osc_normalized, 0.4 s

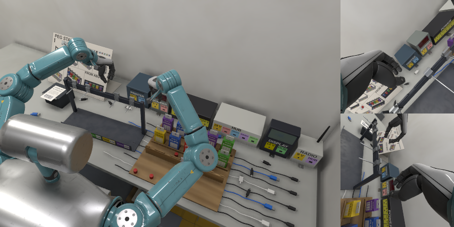R 617 -112 277, 25 -2 -97, 64 76 15, 18, tips 15 30 125, 21 63 125, 4 63 126. L 645 149 276, 1 0 -100, -98 19 -1, 18, tips 16 -31 124, 22 -63 125, 5 -64 126. Base. Camera -117 -409 948, 68 22 -70, 34 -94 5

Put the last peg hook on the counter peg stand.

[0.000, 0.000, 0.000, 0.000, 0.000, 0.000, 0.62, 0.000, 0.000, 0.000, 0.000, 0.000, 0.000, 0.000, 0.000, 0.000, 0.000, 0.000, 0.000, 0.000, 0.000, 0.000, 0.63, 0.000, 0.000, 0.000, 0.000, 0.000, 0.000, 0.000, 0.000, 0.000, -0.053, -0.701, -0.234]
